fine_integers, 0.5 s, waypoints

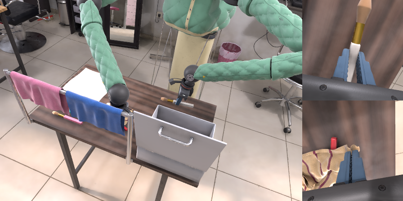R 840 125 826, 0 0 -100, 96 28 0, 2. L 495 248 821, 7 -16 -98, -91 -41 0, 15. Camera 1330 588 1653, -62 -38 -69, -60 80 10
83973,12512,82638,18831,25137,-73,180,49486,24788,82081,25507,-16449,2216,1475

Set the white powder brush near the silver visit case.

84035,12463,82620,18831,25157,-65,0,49188,28038,79562,24267,-18117,2087,0
